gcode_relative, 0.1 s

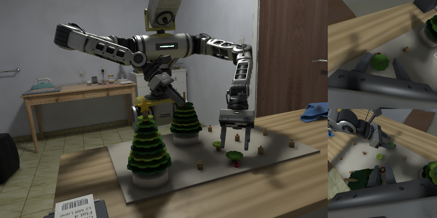R 476 -111 198, 46 54 -71, 75 -66 0, 17. L 640 -5 67, 51 -49 -71, -70 -71 0, 62. Base. Camera 1219 -460 377, -91 34 -24, 37 93 -6

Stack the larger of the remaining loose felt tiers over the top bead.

T1 G91 G1 X-10.4 Y3.9 Z7.1 A-0.1 B0.0 C3.9 S11.1
